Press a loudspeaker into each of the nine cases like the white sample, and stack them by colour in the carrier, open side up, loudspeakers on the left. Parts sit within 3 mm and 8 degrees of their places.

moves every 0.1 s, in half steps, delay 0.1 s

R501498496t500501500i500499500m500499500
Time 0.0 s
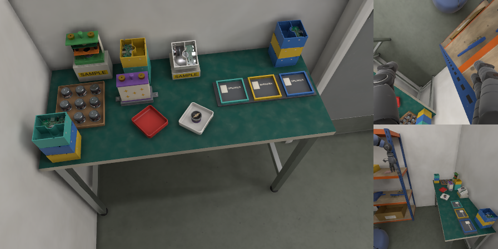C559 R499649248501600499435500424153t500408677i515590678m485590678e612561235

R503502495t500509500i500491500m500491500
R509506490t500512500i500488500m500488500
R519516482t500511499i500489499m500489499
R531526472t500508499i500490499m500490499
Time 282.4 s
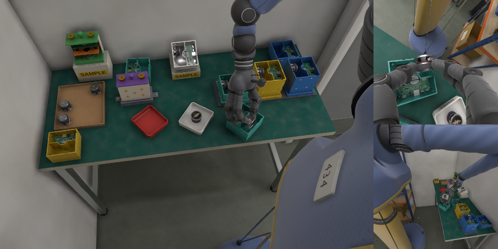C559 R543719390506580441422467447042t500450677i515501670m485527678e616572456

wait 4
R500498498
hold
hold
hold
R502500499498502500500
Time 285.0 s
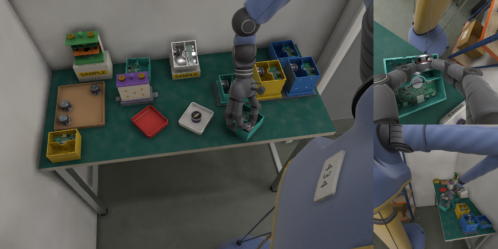C559 R545729389505580440422466448043t500448677i515500670m485527678e610575458

Rt500492500i500501502
Ri500501500
Rt500497501
Rt500500501
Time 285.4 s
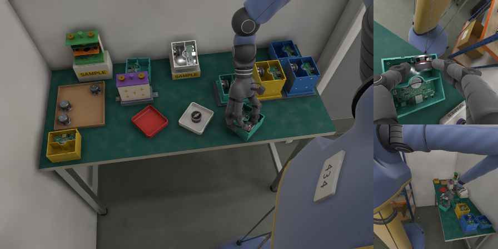C559 R545729389505580440422466448057t500435677i515502673m485527678e610575458

Rt500503502
Rt500505501
Rt500503499
hold
hold
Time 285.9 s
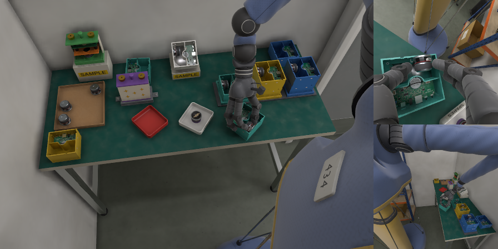C559 R545729389505580440422466448054t500438677i515502672m485527678e610575458

R503488497
R503476497
R502460499501494504500
R504450499502486509500
R506452501506472520500
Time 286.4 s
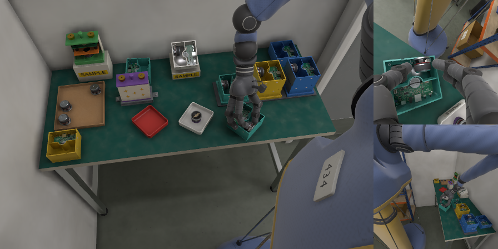C559 R545725389505580440423465447054t500438677i515502672m485527678e613573457

R510462502507458530500
R512478503511442540500
R515490506512430546500e529492490
R515496506514422546500e525494491
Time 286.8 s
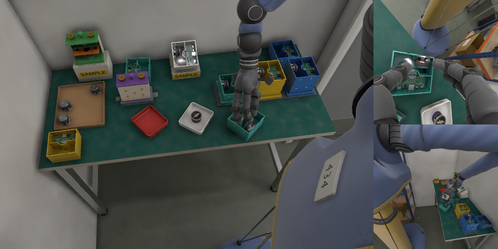C559 R547717391505584446450455426054t500438677i515502672m485527678e621569454

R517498506516420545500e523492491
R518498504515418542500e520492492
R517498506515416541500
R517498506516416537500
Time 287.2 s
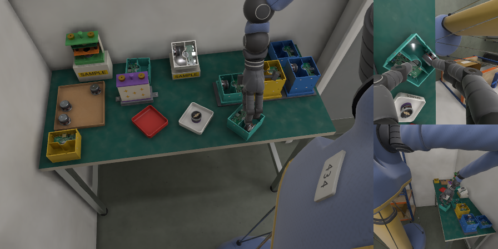C559 R550717393504590457514457411054t500438677i515502672m485527678e626568453

R519498507516416535500
R517496506517414531500
R517498506518412529500e514496493
R516498504517410525500e516498493
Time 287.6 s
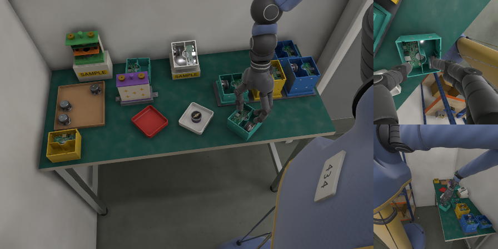C559 R553717395503595469573477436054t500438677i515502672m485527678e629565451

R517498506515410522500
R517496506516410520500
R517498506517410516500
R518498504517410514500e509496496
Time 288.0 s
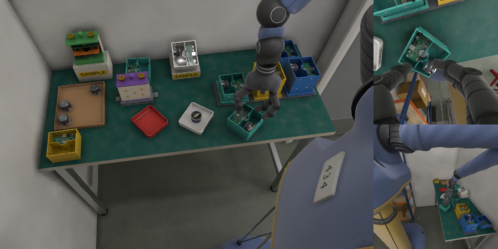C559 R557717397502598482600497493054t500438677i515502672m485527678e631564450

R515498506518412512500e512496495
R513498505517418508500e509498496
R514498503516430504500e505496497
R508498502512450503500
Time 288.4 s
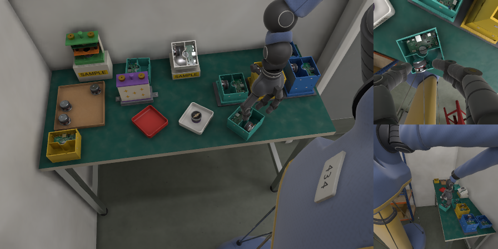C559 R560718399501600494584502554054t500438677i515502672m485527678e632564450

R506498499506468501500
R502498499502484500500
hold
hold
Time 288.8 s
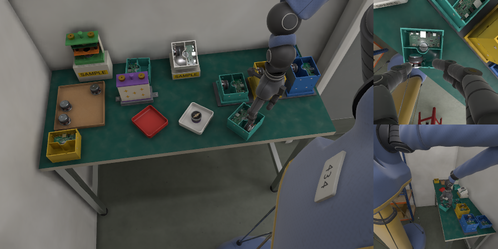C559 R561718400500600500566500575054t500438677i515502672m485527678e632563450

hold
R502500499t500513500i500539506m500521500
R502506499t500504500i500550506m500529500
R505514497502500500500t500498500i500544505m500529500
R504520499i500529500
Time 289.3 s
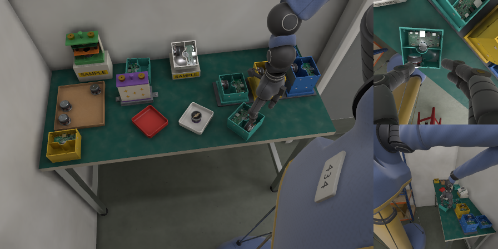C559 R562719400500600500566500575069t500445677i515531678m485543679e632563450

R504522499
R504522499
R504520499
R504520499
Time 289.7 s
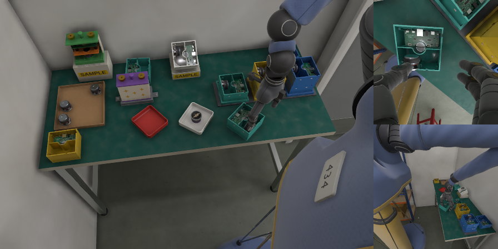C559 R562724400500600500566500575097t500439677i515559678m485559678e629565451

R506522499
R508526500
R508530500
R506530499t500502501
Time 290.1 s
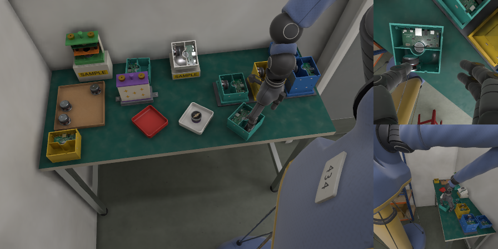C559 R563727400498600499567502575100t500437676i515559678m485559678e628565452

R507528497t500503501
R508528500t500504501
R510530500
R510530500t500505502
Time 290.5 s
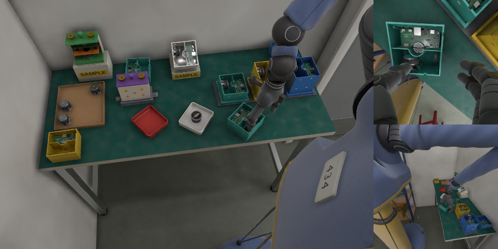C559 R563730400496600497567505574100t500437675i515559678m485559678e628565452

hold
Rt500506503
Rt500507503
hold
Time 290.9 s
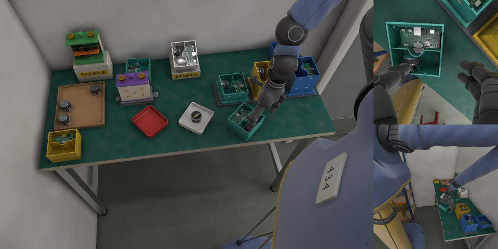C559 R563730400494600495566508574101t500436675i515559678m485559678e629564451

R510524500t500508504
R510512500t500509504
R506498499
R495480497t500510502e474522512
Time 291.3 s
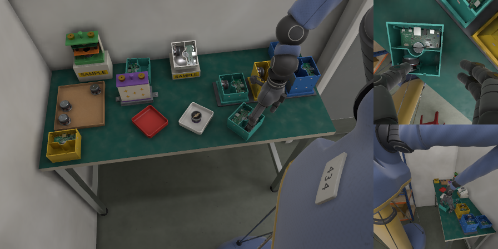C559 R563730400494600495567508574101t500436677i515559678m485559678e630564451

R479464495e477518511
R451464490t500506500e459524515
R433474486t500497498
R439486488t500494498
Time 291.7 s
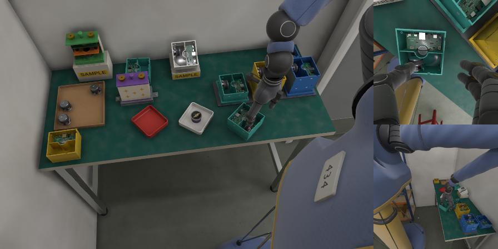C559 R559724400498600499567502575092t500445679i515559678m485559678e627566452

R459492490t500494498
R479496495
hold
hold
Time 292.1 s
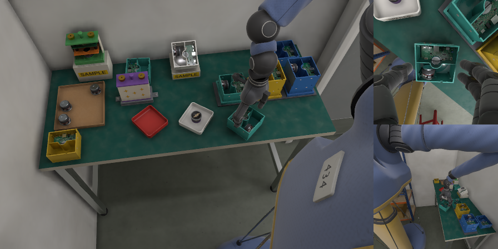C559 R549722398500600500566500575098t500440677i515559678m485559678e617571456

hold
R501508496t500496500i500504500m500504500
R501520496t500493500i500507500m500507500
R502536499
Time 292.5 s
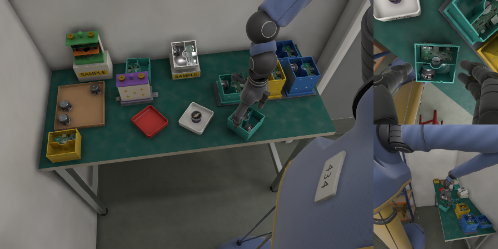C559 R549723398500600500566500575100t500438677i515560678m485560678e616572456

R502544499
R502538499
R500524498
R503510497
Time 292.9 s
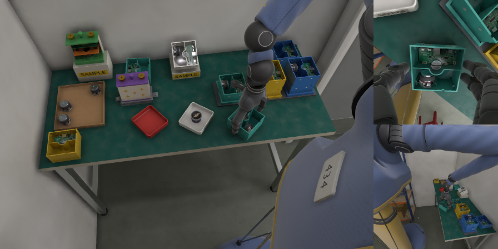C559 R549731398500600500566500575111t500433677i515566678m485566678e611575458

hold
hold
hold
Rt500507500i500497500m500497500
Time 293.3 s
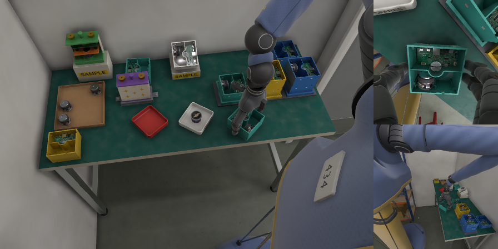C559 R549733398500600500566500575111t500432677i515566678m485566678e610575458

Rt500508500i500489500m500489500
Rt500506500i500489500
Rt500503500i500496500m500496500
Rt500498500
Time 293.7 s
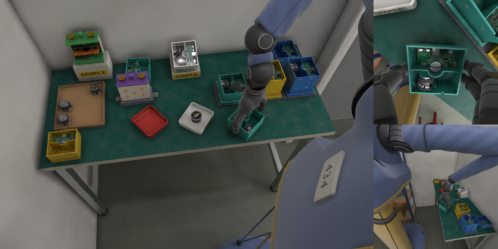C559 R549733398500600500566500575098t500438677i515558678m485558678e610575458

Rt500505501i500496500m500496500
Rt500511500i500492500m500491500
Rt500512500i500490500m500489500
R500496498t500514499i500487499m500487499
R500488498500502500500i500487499m500486499
R500476502500506500500t500515499
R496460509500520500500m500488500
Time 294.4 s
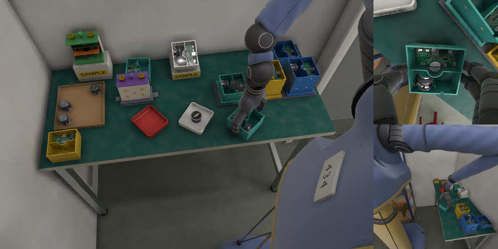C559 R549732398500600500567500574095t500439677i515556678m485556678e611575458

R493448519500538500500
R488442532500560500500
R486442544500576500500e554476482
R482446549500588500500e549484483
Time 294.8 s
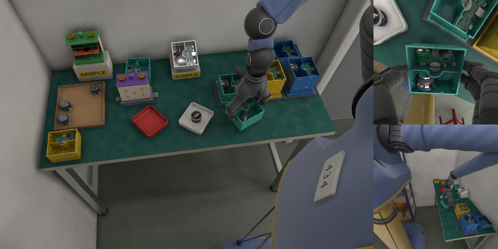C559 R547721404500600500588500548095t500439677i515556678m485556678e618570456

R479452553500594500500e538488486
R481460555500596500500e529488488
R483466556500596500500e525492491
R481470555500596500500e520498492
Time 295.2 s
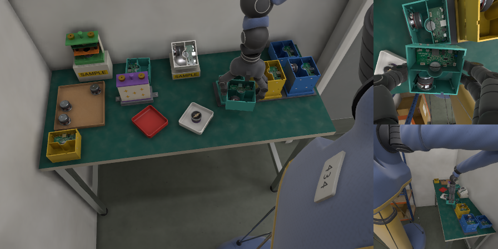C559 R543712416500600500598500482095t500439677i515556678m485556678e626567453

R479474555500596500500
R481482553500596500500
R483488554500594500500
R485498548500586500500
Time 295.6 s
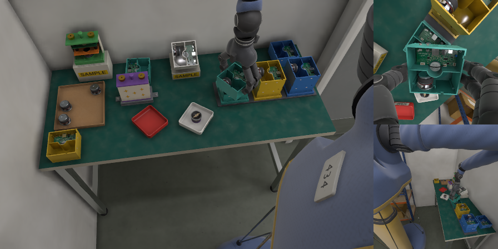C559 R539708428500600499563499422095t500439677i515556678m485556678e629567451

R486508542502574500500
R491516531502556500500e490510506
R493520519502536500500e490514506
R496518507502518500500e488508505
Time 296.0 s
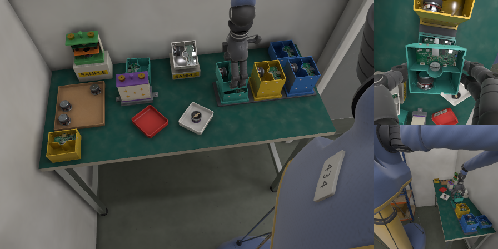C559 R536711436500600499519499402095t500439677i515556678m485556678e627567452

R500514500
hold
hold
R503496497
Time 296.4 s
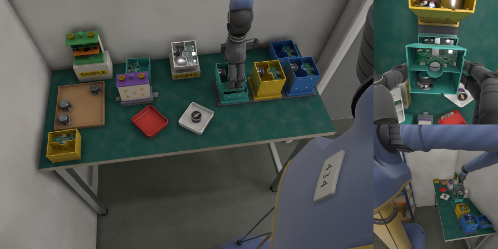C559 R535714437500600500514500401095t500439677i515556678m485556678e625568453

hold
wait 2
R505496497
R511498496500500502500
R520502494
